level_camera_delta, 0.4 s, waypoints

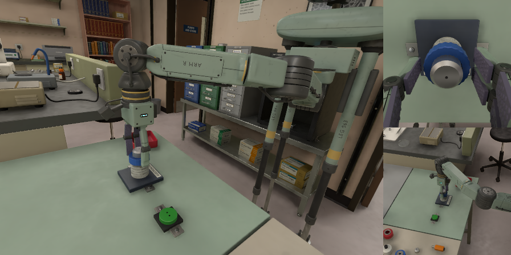R -126 257 444, 0 100 0, -60 0 80, 64. Camera 333, 2 36 93, 100 -6 0

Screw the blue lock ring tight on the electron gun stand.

R500500500500390500500
